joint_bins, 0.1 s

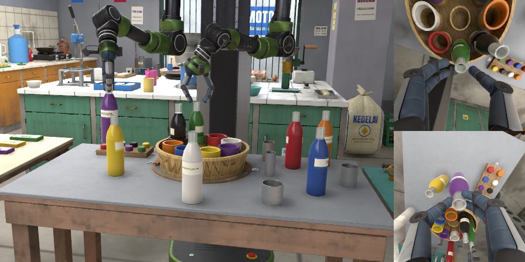R joints 36 -4 114 30 -83 132, 432 -414 1040, 1 -1 -100, -97 -25 0, 15, tips 0 -19 145, 12 12 146, -12 14 146. L joints -49 -4 106 23 -69 144, 321 -116 988, 0 1 -100, 11 -99 -1, 35, tips 0 26 146, 12 -27 146, -12 -26 146. Torso joints 816. Base. Camera 1805 -100 1210, -97 -1 -23, -1 100 1

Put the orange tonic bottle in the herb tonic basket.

116 125 133 126 128 132 0 128 128 128 128 128 128 128 128 128 137 120 137 128 127 129 74 128 128 128 128 129 128 128 128 128 128 128 128 128
